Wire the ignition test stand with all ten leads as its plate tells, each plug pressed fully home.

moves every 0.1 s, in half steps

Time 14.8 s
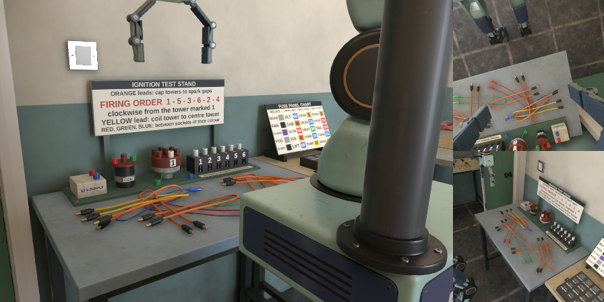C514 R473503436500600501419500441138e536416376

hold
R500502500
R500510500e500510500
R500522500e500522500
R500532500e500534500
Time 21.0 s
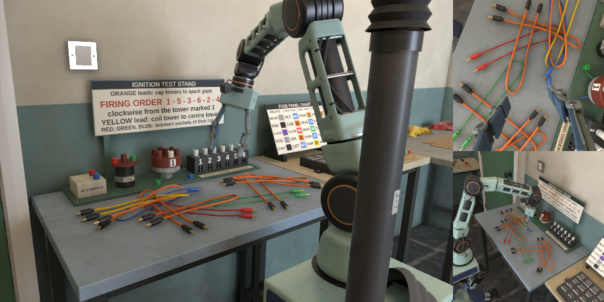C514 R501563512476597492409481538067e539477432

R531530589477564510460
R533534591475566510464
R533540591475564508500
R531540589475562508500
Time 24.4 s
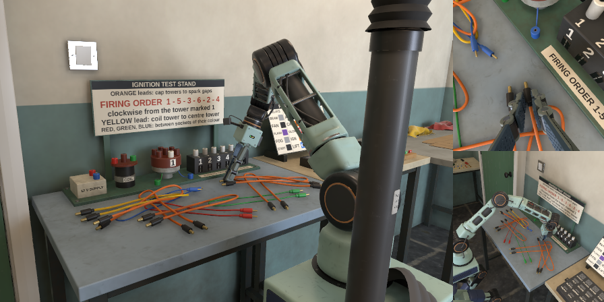C514 R503593541463592490474500597013e528501464

R455474488
R439486485502498500500
R444478494512486503500
R461462507526474506500
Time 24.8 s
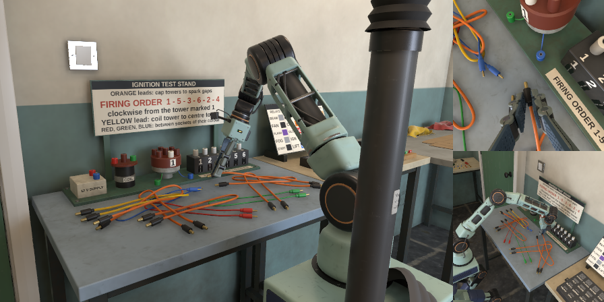C514 R492588539463593492470496595013e525499460

R494448524540462507500
R517440535550452508500
R533438545552450504500
R534444547552452500500
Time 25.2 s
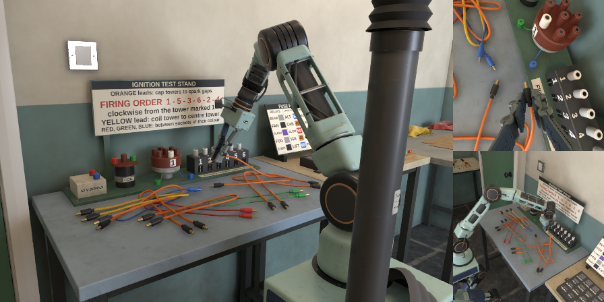C514 R493578545459591508446469578013e531491454

R536448547554450496500
R538454547555452494500
R536462549555454492500
R538466553557454488500
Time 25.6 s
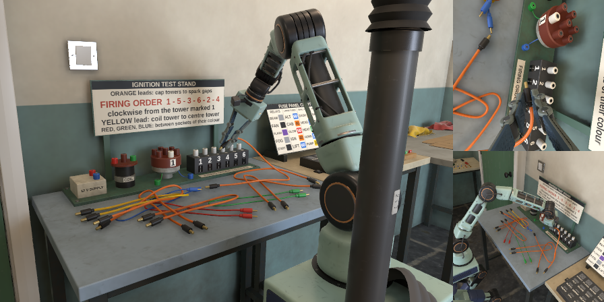C514 R502566557455584530421447531013e539486450

R540468553557454484500
R540468553558456482500
R540470553558458480500
R540468553560460479500e528494500
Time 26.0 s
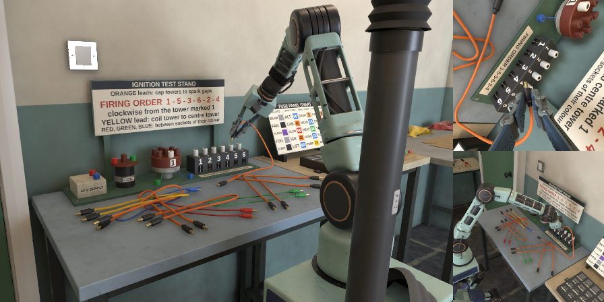C514 R509560567452575546413453486013e546484450

R540470553560462475500
R536476555558466473500
R523496560550472474500
R507518565542478477500
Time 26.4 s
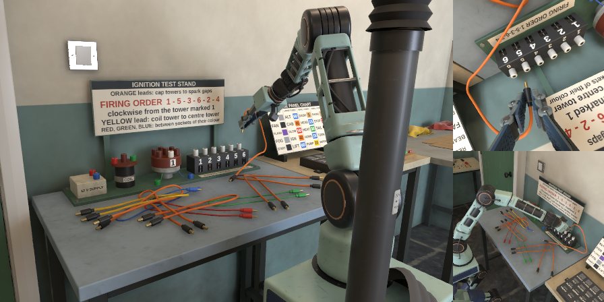C514 R518555580451560563416488446013e552484453

R487538559527486486500
R478542544
R478538530
R484528519502500500500
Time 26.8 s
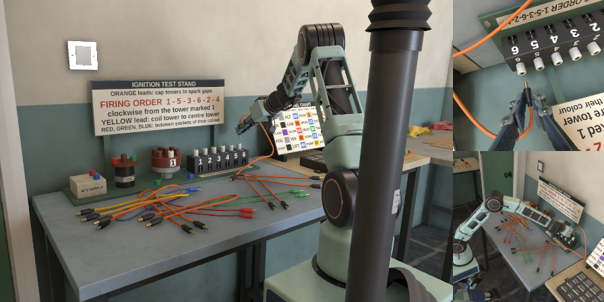C514 R515564591450556567420499441013e552491462

R491512509
R498504504
hold
hold
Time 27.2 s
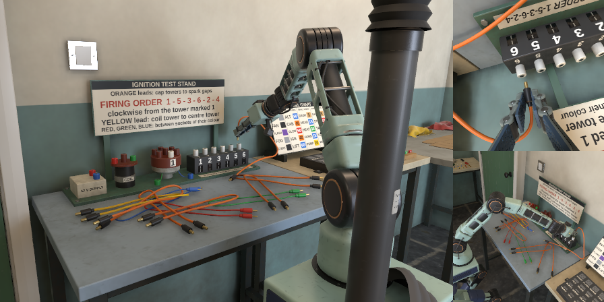C514 R514565592450555567420500441013e552492464

hold
R504504498500500498500
R506508496
R506510496500500498500
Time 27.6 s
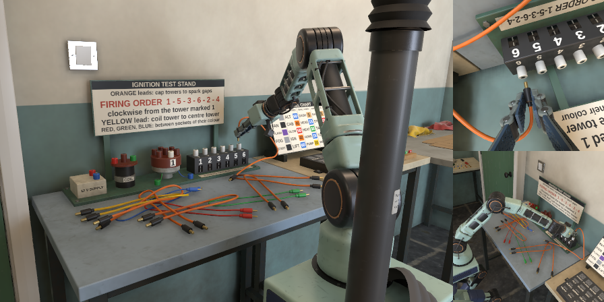C514 R514566592451555567420500441013e552492464

R504510498500500498500
R502512500
R500512500
R502508498
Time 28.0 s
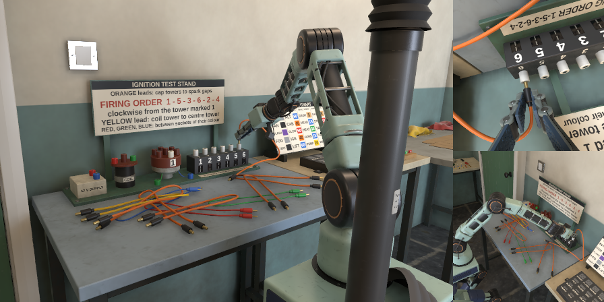C514 R515569592451556567420501441013e552493464

R502504496
R498506496
R494506498498500498500
R494508502
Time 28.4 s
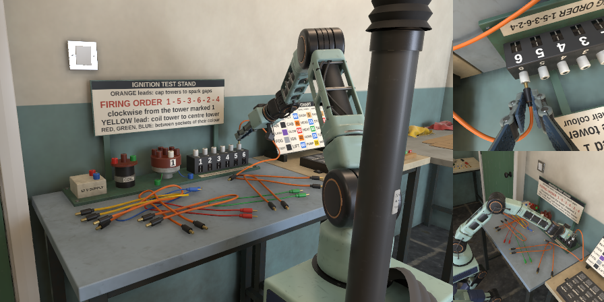C514 R515569591452555568419502441013e553493464

R496508506
R502510506
R506504502
R504506500
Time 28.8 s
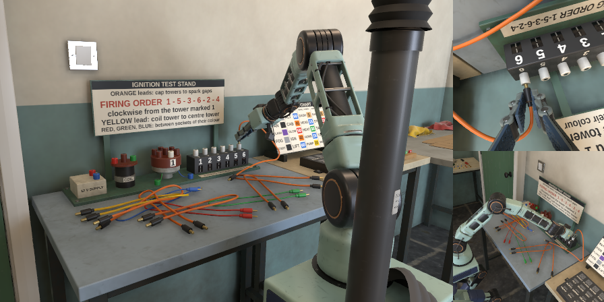C514 R515569592451556567420501440013e553493465

R500508498498500498500
hold
hold
hold
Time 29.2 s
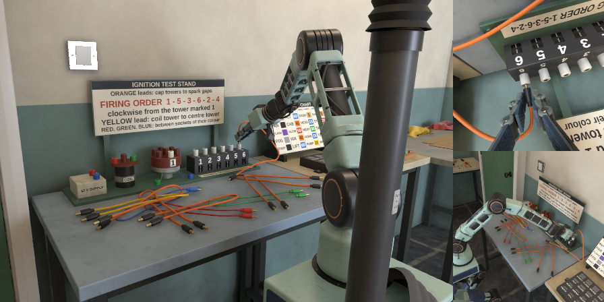C514 R515570592451556567420501440013e552493465

R500508498
R500512500498500498500
R500516500496500498500
R500520500
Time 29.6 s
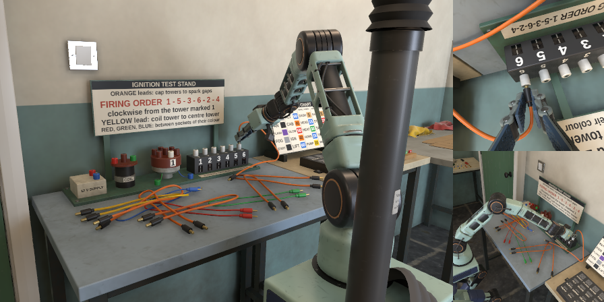C514 R515570592452557567420501440013e552494465

R500524500496500498500
R500526500
R500530500
R500532500
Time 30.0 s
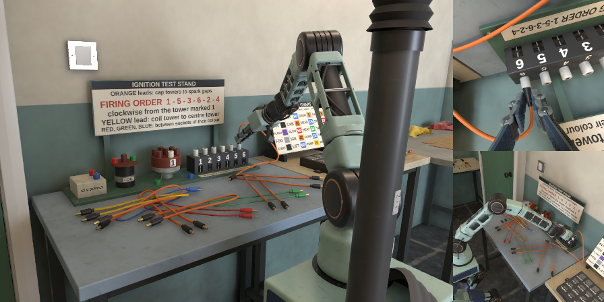C514 R515572592452557567420502440013e552494466

R500532500
R500538500
R500542500
R500548500
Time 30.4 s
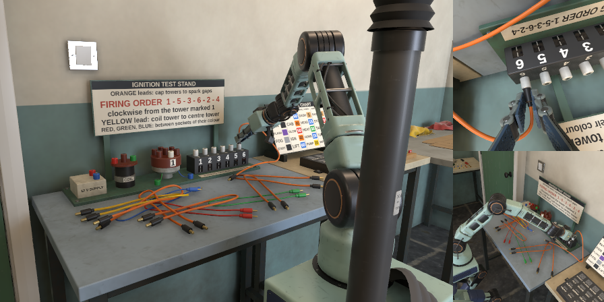C514 R515572592451555567420502440013e553494466

R500552502
R500556502
R500562502
R498508506498500500500
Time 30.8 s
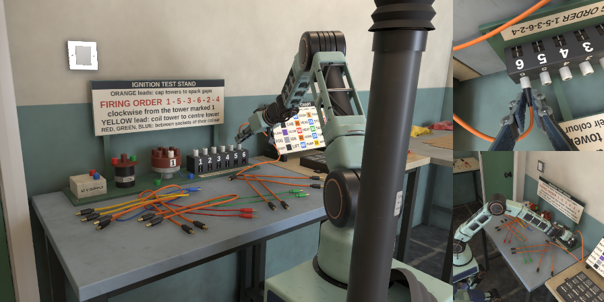C514 R515572591450554568420502440013e554494467

hold
hold
hold
hold
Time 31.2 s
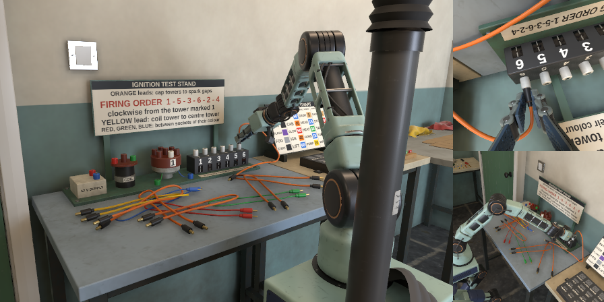C514 R515572592451555567420501440013e554494466

hold
R498504506
R498500506
hold
hold
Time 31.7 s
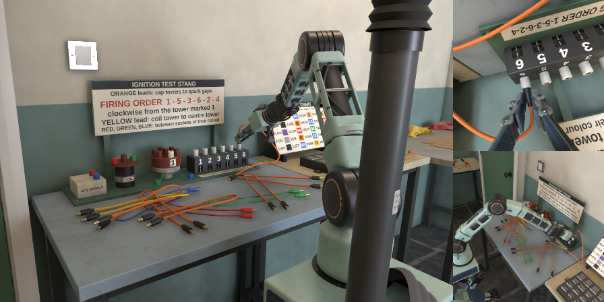C514 R515572592451556567420501440013e553494466

R500500500500500500500
hold
hold
hold
R500500500500500500510
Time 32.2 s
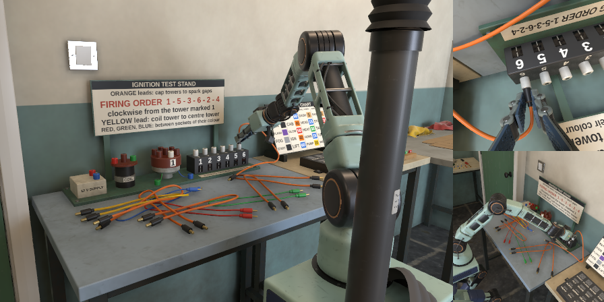C514 R515572592451556567420501440013e554494466

R500500500500500500507
hold
hold
hold
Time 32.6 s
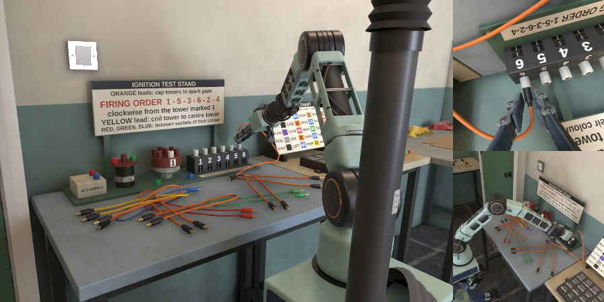C514 R515572592451556567420501440020e554494466

R507490492502500500500
R516478481
R527462468
R532456456
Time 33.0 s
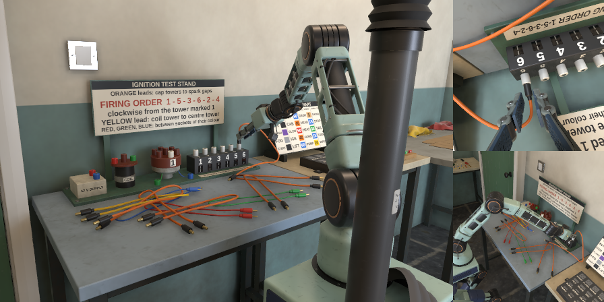C514 R518567588451555568420502440020e555490461

R538452447
R545448437
R549446434
R550444432
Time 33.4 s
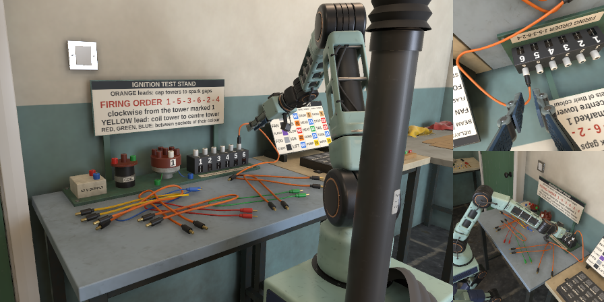C514 R527556575451554568420502440020e559481447

R547450436
R540456445
R531468458
R522478470
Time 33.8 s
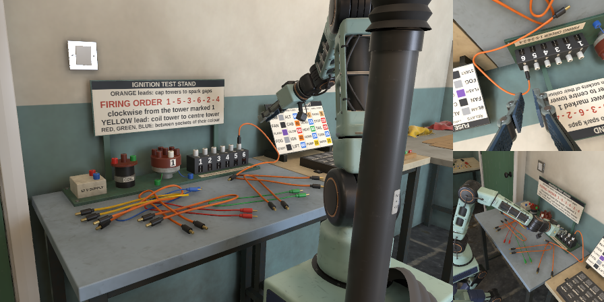C514 R536546563451555568420502440020e561475434

R511488485
hold
hold
hold
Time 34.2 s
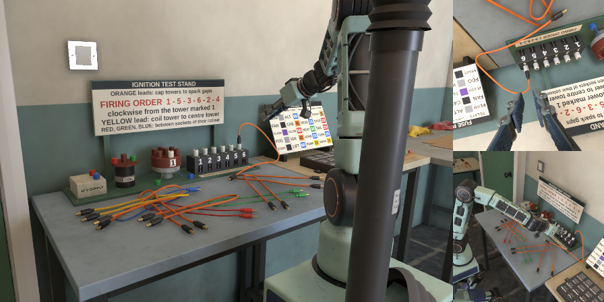C514 R537545561451555568420502440020e562474432

hold
B503497500
B508490500
B514482500
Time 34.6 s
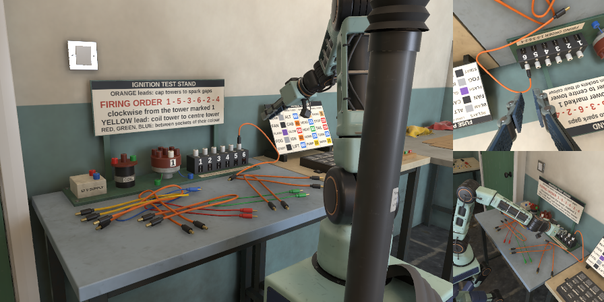C514 R538545564451555568420502440020e562474434

B519475500
B524471500
B526469500
B525469500
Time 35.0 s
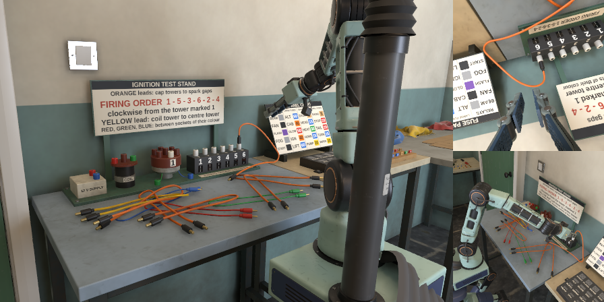C514 R542545580451555567420502440020e566474449

B522472500
B518477500
B514483500
B507491500
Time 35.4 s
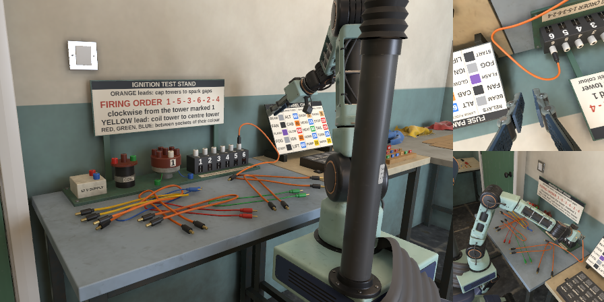C514 R546545592451555567420502440020e570474462

hold
hold
hold
hold
hold
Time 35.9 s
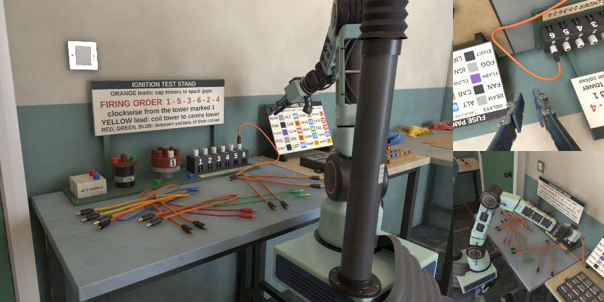C514 R546545591451555567420502440020e570474463

R497486484490502503503
R493472465475506506500
R486458445461510509500
R481454432449514510500
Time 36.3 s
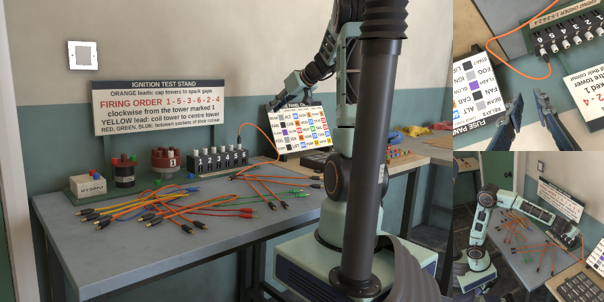C514 R544539585450563560418488444023e569473458

R480462426439520509500
R474478428431524509500
R469500437427528506500
R464520447428530502500
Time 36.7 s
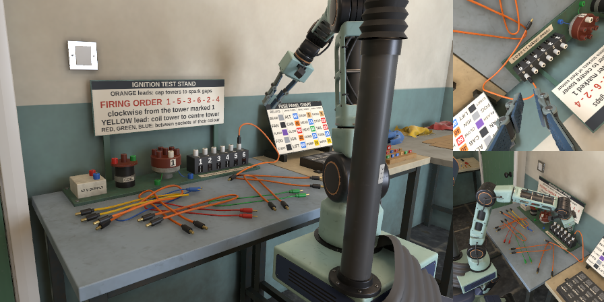C514 R539534570454582534412462472023e567473458

R457546460430530498500
R454568470430530496500
R451590484432532493500
R450602492437532491500
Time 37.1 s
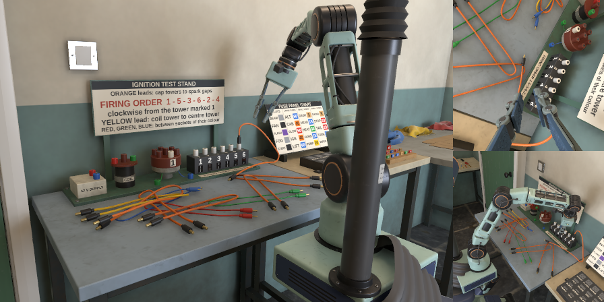C514 R529548564460592498409461515023e561480477

R450608496439530487500
R454608498441530483500
R458598499449526482500
R464582499457522485500
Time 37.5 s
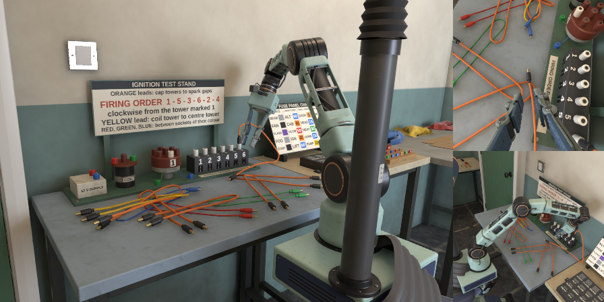C514 R519571563467588467413485547023e552498499

R472558498469516488500
R482542499481510492500
R492520499490506495500
hold
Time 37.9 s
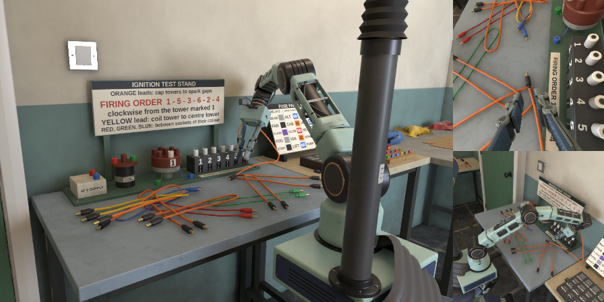C514 R515580562470584454417500556023e548510508

hold
hold
R487510487505500492500
R474522472512502481500
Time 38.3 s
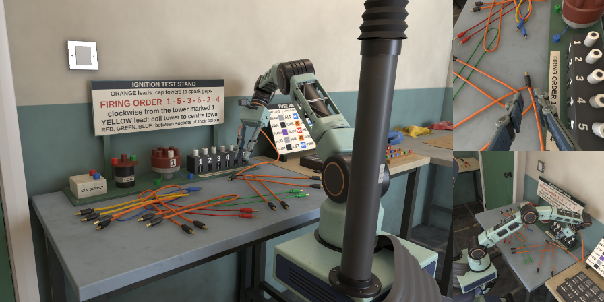C514 R514581562472585455417502556023e547509507

R465530457516502473500
R467536455516504469500
R477538466512502477500
R487540481507500489500
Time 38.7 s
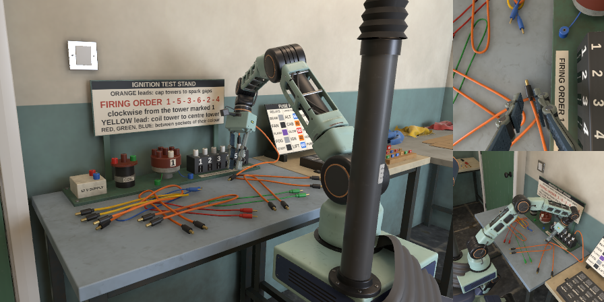C514 R507589553488593465419511558023e537500495

R495536492504500496500
R496530496
R498516498500500500500
R500506500
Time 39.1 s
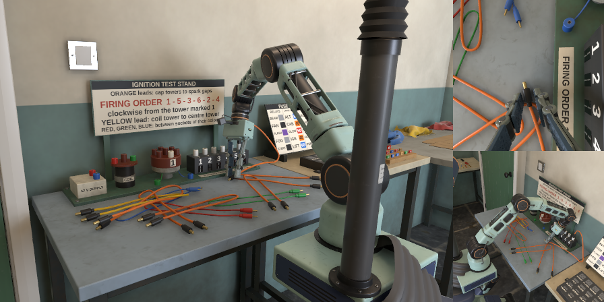C514 R506594552490594467420512558023e536501494

R500504500500500500477
hold
hold
hold
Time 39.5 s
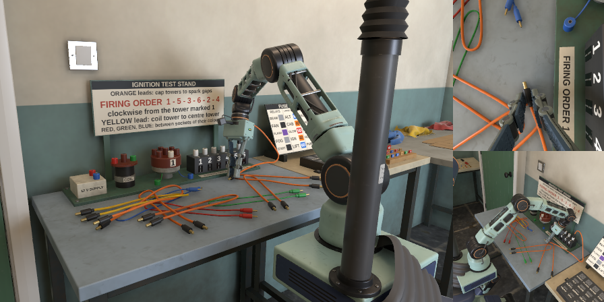C514 R507595552490594467420512558014e536501494

hold
hold
hold
hold
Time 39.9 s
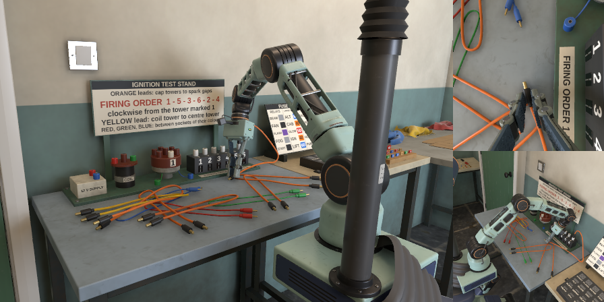C514 R507595552490594467420512558013e536501494

R487494485
R474488468
R466484451
R460486445502496504500
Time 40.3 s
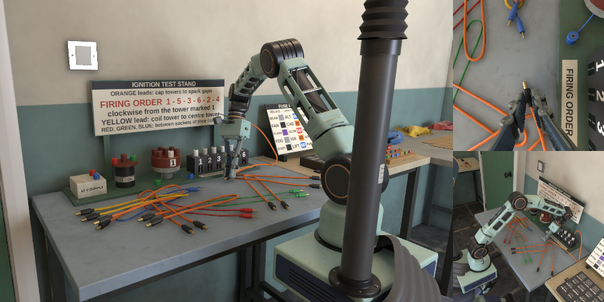C514 R502593546490594467420511558013e535497490

R455470456509482517500
R452448472518466531500
R458434493525456540500
R463432507531452545500
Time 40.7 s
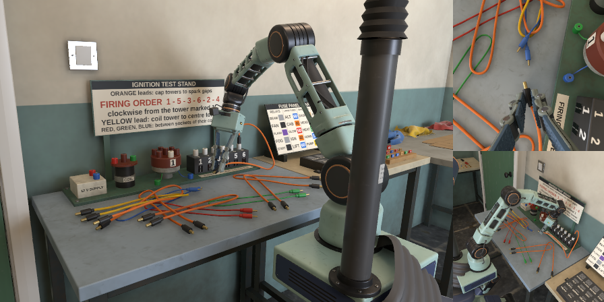C514 R492583539478594475409489539013e540487480

R465434513535450545500
R463438513537450543500
R459444515543450542500
R459450515545452538500
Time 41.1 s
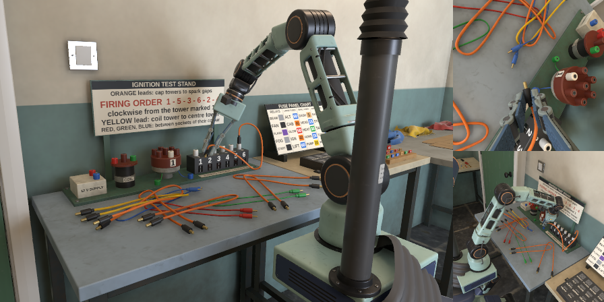C514 R484570542455589489411454496013e549481473

R459456515549454536500
R459462517551456534500
R457464517556458532500
R457464517558460531500
